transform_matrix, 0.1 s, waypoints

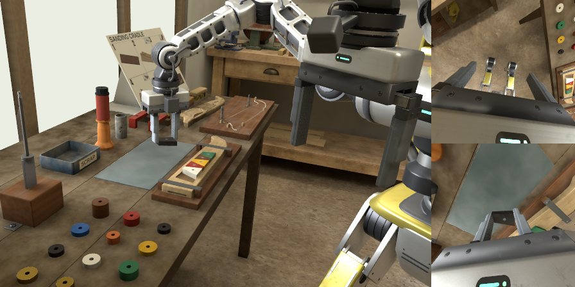R 302 -544 74, 0 0 -100, -100 6 0, 44. L 401 43 277, 0 0 -100, 0 -100 0, 110. Camera 752 280 439, -55 -74 -37, -82 57 7
right matrix: -0.056 -0.998 -0.004 0.302 -0.998 0.056 0.001 -0.544 0.000 0.004 -1.000 0.074; gripper: 0.044
left matrix: 1.000 0.000 -0.001 0.401 0.000 -1.000 0.000 0.043 -0.001 0.000 -1.000 0.277; gripper: 0.110

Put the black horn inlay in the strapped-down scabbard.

right matrix: 0.547 -0.837 0.004 0.314 -0.837 -0.547 0.004 -0.497 -0.001 -0.006 -1.000 0.074; gripper: 0.034
left matrix: 1.000 0.000 0.000 0.401 0.000 -1.000 -0.001 0.042 0.000 0.001 -1.000 0.277
